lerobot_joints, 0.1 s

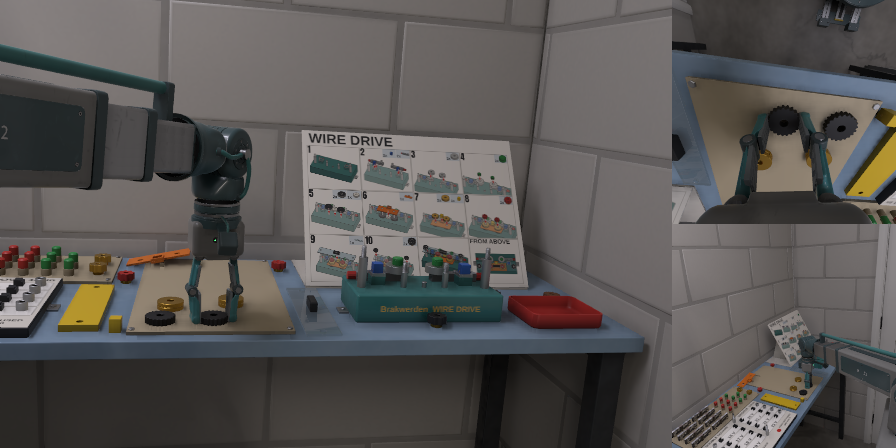R joints 34 84 67 68 0 -84 -44, 539 -334 15, 0 0 -100, -17 99 0, 38. Torso joints 679. Base. Camera -416 -306 331, 96 -20 -19, -19 -98 6
{"j1.pos": 34.4, "j2.pos": 84.2, "j3.pos": 67.5, "j4.pos": 68.4, "j5.pos": 0.1, "j6.pos": -84.3, "j7.pos": -44.2, "grip.pos": 39, "t1.pos": 678.9, "forward.pos": 0.0, "left.pos": 0.0, "turn_left.pos": 0.0}

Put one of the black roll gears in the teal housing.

{"j1.pos": 34.4, "j2.pos": 85.5, "j3.pos": 67.5, "j4.pos": 68.4, "j5.pos": 0.1, "j6.pos": -85.6, "j7.pos": -44.5, "grip.pos": 33, "t1.pos": 679.0, "forward.pos": 0.0, "left.pos": 0.0, "turn_left.pos": 0.0}
